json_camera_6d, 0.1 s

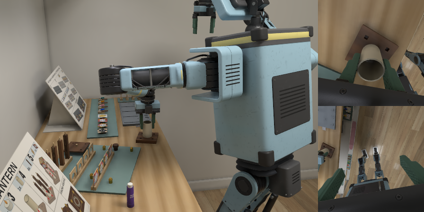R 228 -382 1439, -1 95 32, 80 -18 57, 110. L -55 95 1336, -2 95 32, 98 -5 20, 43. Base. Camera 578, 1 -95 -31
{"right": {"position": [0.228, -0.382, 1.439], "rotation": [-0.600, -0.261, 0.756, 0.800, -0.179, 0.573], "gripper": 0.110}, "left": {"position": [-0.055, 0.095, 1.336], "rotation": [-0.200, -0.317, 0.927, 0.980, -0.047, 0.195], "gripper": 0.043}, "base": [0.000, 0.000, 0.000]}

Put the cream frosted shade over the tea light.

{"right": {"position": [0.228, -0.382, 1.440], "rotation": [-0.600, -0.261, 0.756, 0.800, -0.179, 0.573], "gripper": 0.110}, "left": {"position": [-0.055, 0.096, 1.336], "rotation": [-0.200, -0.322, 0.925, 0.980, -0.053, 0.193], "gripper": 0.053}, "base": [0.000, 0.000, 0.000]}
